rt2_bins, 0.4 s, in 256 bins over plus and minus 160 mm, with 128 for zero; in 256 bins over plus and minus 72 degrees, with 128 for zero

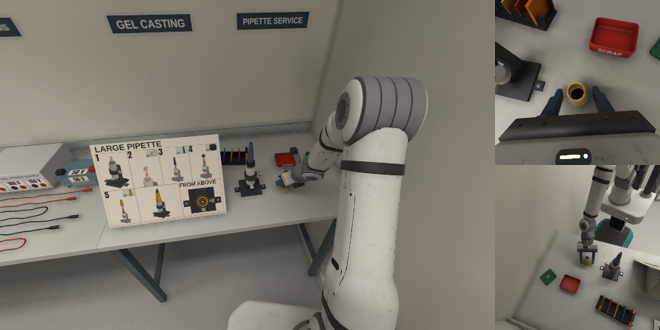R 623 66 31, 49 30 -82, 53 -85 0, 57. Camera 7 159 670, 73 8 -67, 11 -99 0

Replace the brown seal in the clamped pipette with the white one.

0 124 133 185 128 128 128 124
